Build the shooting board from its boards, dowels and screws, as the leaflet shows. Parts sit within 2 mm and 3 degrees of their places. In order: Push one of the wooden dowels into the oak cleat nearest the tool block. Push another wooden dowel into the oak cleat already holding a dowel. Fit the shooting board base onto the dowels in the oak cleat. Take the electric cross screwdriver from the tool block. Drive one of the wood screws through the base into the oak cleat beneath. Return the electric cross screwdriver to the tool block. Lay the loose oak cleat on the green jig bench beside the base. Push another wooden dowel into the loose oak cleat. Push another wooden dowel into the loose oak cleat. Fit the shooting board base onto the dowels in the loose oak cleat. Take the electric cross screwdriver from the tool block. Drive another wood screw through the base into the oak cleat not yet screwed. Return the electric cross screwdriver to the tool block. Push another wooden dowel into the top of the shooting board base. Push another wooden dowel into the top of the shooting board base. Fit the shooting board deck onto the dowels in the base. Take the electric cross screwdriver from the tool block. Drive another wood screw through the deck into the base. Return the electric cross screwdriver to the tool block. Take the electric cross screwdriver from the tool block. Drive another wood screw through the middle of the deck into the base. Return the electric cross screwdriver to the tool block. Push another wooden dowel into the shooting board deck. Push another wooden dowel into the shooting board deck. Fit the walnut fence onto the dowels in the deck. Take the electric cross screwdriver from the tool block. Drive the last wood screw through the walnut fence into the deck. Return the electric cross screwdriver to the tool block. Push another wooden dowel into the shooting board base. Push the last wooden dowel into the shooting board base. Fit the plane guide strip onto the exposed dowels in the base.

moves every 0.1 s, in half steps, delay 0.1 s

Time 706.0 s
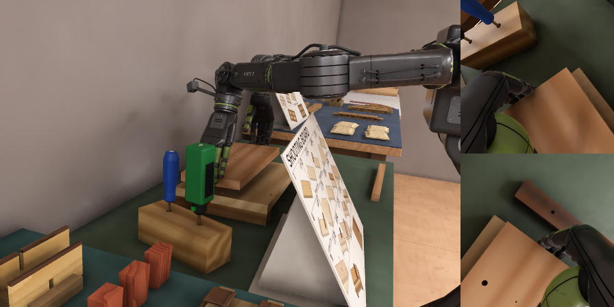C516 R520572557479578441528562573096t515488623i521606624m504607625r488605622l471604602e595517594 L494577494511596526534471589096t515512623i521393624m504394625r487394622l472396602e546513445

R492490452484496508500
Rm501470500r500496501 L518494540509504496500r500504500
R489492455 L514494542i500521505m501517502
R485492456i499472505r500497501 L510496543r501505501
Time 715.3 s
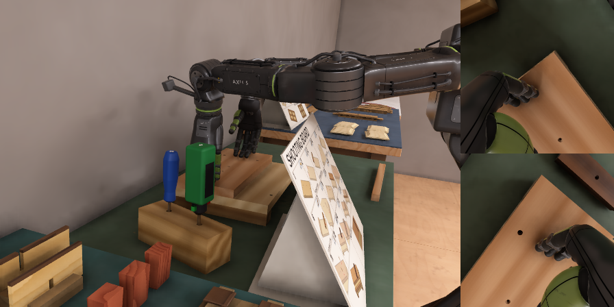C516 R508573540474566430523575562096t515488623i521601626m505602626r488604623l471604602e588517578 L491572497526566570523425562096t515512623i522399626m504397625r488396622l472396602e548518438

Ri498520490m497518496r499513496 Li497480491m498483497r498489496
Ri498521490m497519496r499514496 Li497480491r498489496
Ri498521490m497519496r499514495 Li497480491m498483497r498489496
Ri498521490m497519496 Li497480490
Rm497519496r498514495 Lm499483496
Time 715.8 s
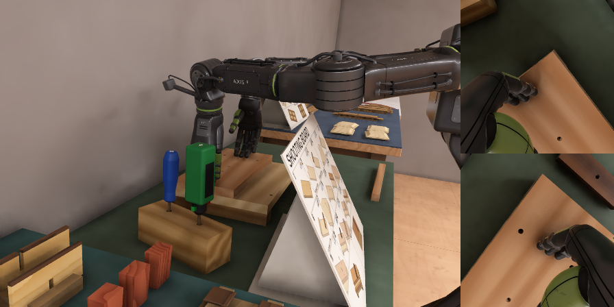C516 R508572539473566430523575562096t515488623i521603625m505604625r488605622l471604602e588516577 L491572497526566571524425562096t515512623i521397625m504396625r488394622l472396602e548518437

Ri498520489m497520495 Li498480491m499482496r498489496
Ri498520489m496520495 Li498481491
hold
Ri498515494 Li498483492m498482496r498490497
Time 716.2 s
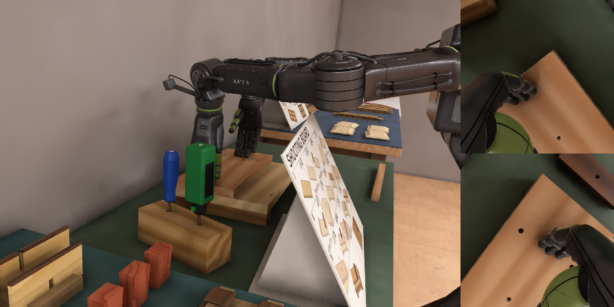C516 R508572539473566430523575562096t515488623i520606622m505604625r488606622l471604602e588516577 L491572498526566571524425562096t515512623i521395624m504395625r487393621l472396602e548518437

Ri499511496m496521495r498514495 Li498486494
Ri499508498 Li498488496m498481496
Ri499506498 Li498491497
Ri499504499m495522494r498514494
Ri499503500m495523494 Li498492496m498480495
